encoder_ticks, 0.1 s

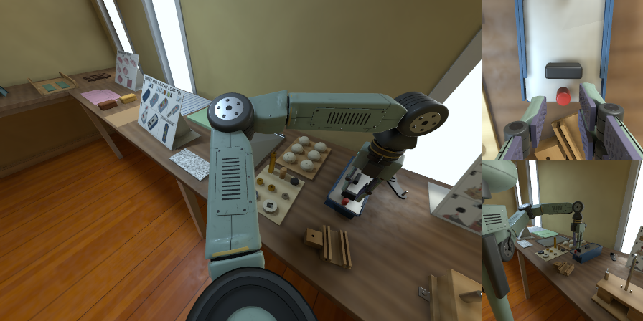R joints -19 111 80 107 67 93 -56, 581 -283 139, 0 0 -100, -57 -82 0, 30. Torso joints 618. Base. Camera 238 12 533, 73 10 -68, 14 -99 0
1830,3316,2957,3268,2805,3103,1412,30,618,0,0,2048

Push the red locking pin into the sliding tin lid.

1847,3340,2938,3214,2781,3136,1435,60,618,0,0,2048
